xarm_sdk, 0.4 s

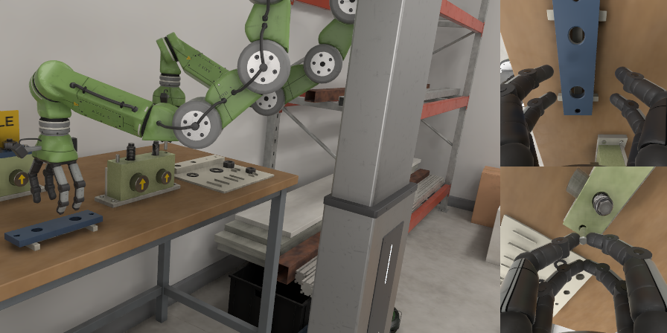R 523 -1 150, 1 0 -100, 81 58 1, 5, tips 19 -10 146, 18 10 146, -18 5 146, -18 -6 146. L 436 414 68, 0 0 -100, 100 0 0, 70, tips 18 44 147, 18 -42 147, -18 -42 147, -18 43 147. Base. Camera -428 957 426, 54 -80 -25, -81 -58 9
right.set_servo_cartesian([522.6, -1.2, 149.7, 179.6, 0.5, 125.8])
right.set_gripper_position(30)
right.move_thumb(18.6, -10.3, 145.8)
right.move_index(18.4, 10.2, 145.7)
right.move_middle(-18.4, 4.8, 145.8)
right.move_ring(-18.4, -5.8, 145.6)
left.set_servo_cartesian([436.2, 414.4, 68.0, -180.0, 0.1, 90.2])
left.set_gripper_position(472)
left.move_thumb(18.4, 43.6, 147.1)
left.move_index(18.4, -42.5, 146.9)
left.move_middle(-18.4, -42.5, 146.9)
left.move_ring(-18.4, 42.6, 146.8)
base.move(0.0, 0.0, 0.0)

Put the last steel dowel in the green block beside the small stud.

right.set_servo_cartesian([522.4, -1.6, 129.4, 179.7, 0.5, 125.8])
right.set_gripper_position(0)
right.move_thumb(18.6, 2.2, 140.1)
right.move_index(18.4, -8.2, 137.2)
right.move_middle(-18.4, -12.9, 136.0)
right.move_ring(-18.4, 11.1, 136.7)
left.set_servo_cartesian([436.3, 414.5, 67.8, -179.9, 0.1, 90.2])
left.set_gripper_position(474)
left.move_thumb(18.4, 43.4, 147.1)
left.move_index(18.4, -42.8, 146.9)
left.move_middle(-18.4, -42.8, 146.9)
left.move_ring(-18.4, 42.9, 146.9)
base.move(0.1, 0.0, 0.0)
